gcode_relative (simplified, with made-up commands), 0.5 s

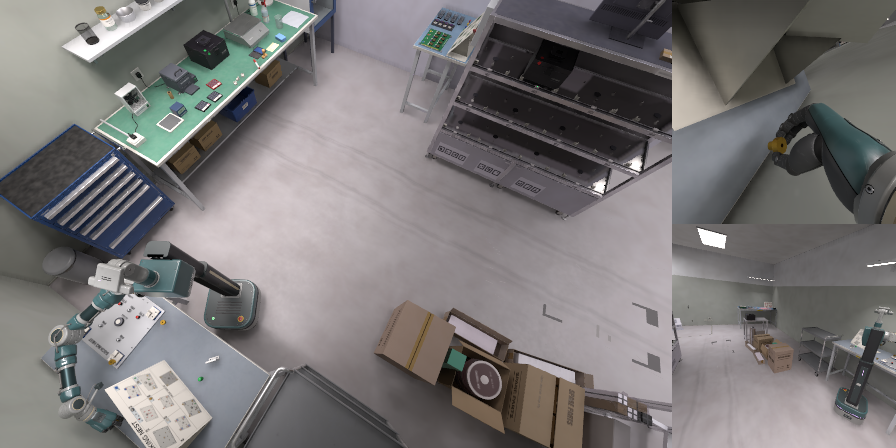R 677 -193 951, 37 -9 -93, 25 97 0, 19, tips 15 29 124, 23 64 126, 7 61 126, -10 41 57, -21 41 52. Base. Camera 348 867 2585, -42 0 -91, -2 100 1

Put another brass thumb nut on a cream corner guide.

G91 G1 X-91.9 Y-86.4 Z8.5 A-0.3 B0.1 C-0.1 S3.2
M100 (thumb) 0.5 1.5 -0.5
M100 (middle) -1.0 -1.3 -0.5
M100 (ring) -0.9 0.7 -0.4
M100 (little) -0.3 0.9 -0.6
